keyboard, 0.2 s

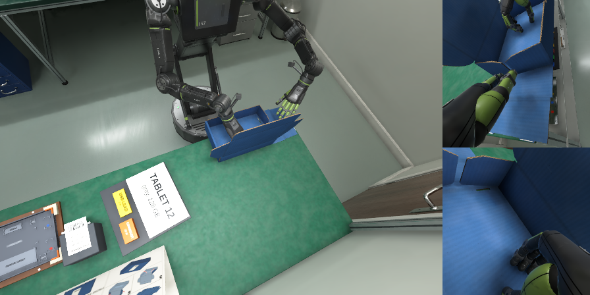R 161 922 457, -3 100 3, 74 4 -67, 31, tips 15 24 125, 21 70 125, 4 70 125, -12 71 122, -28 72 109. L 447 879 638, 4 100 3, 56 -5 83, 30, tips 56 -104 74, 26 -144 97, 4 -153 103, -18 -145 97, -40 -123 85. Base. Camera 1740, 10 92 39, 99 -10 0

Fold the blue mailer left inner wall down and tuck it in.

R> z9 L> d1 f17 w33 k6 q3 j4
